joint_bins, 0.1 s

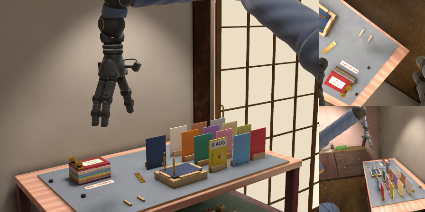R joints 141 50 -134 107 -80 28 61, 704 -421 307, 0 0 -100, 23 97 0, 152, tips 0 -92 177, 15 90 178, -15 90 178. Torso joints 617. Base. Camera 377 673 552, 17 -97 -20, -99 -17 -2

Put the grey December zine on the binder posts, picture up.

129 135 128 129 128 127 130 234 128 132 128 128 124 128 128 124 128 128 128 128 128
